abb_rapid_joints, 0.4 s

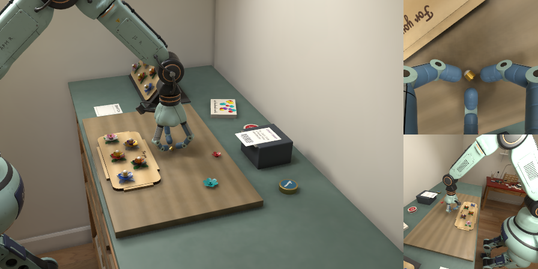R joints 4 32 99 1 41 -32, 499 -36 35, 1 1 -100, 89 45 1, 26, tips 0 -21 133, 18 11 133, -18 11 132. Torso joints 271. Base. Camera 172 -1209 761, 30 82 -49, 94 -33 1
MoveAbsJ [4.1,31.7,98.7,1.4,41.3,-32.1], vmax, fine, tool0;
g_MoveTo 26.2;
Set_thumb [0.0,-20.9,132.8];
Set_index [18.3,10.8,132.6];
Set_middle [-18.0,10.8,132.5];
Set_torso [271.2];
Set_base [0.0,0.0,0.0];

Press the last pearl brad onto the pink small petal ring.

MoveAbsJ [4.3,31.2,99.6,1.5,40.9,-32.4], vmax, fine, tool0;
g_MoveTo 26.8;
Set_thumb [0.0,-21.2,132.9];
Set_index [18.4,11.0,132.7];
Set_middle [-18.1,10.9,132.6];
Set_base [0.1,0.0,0.0];
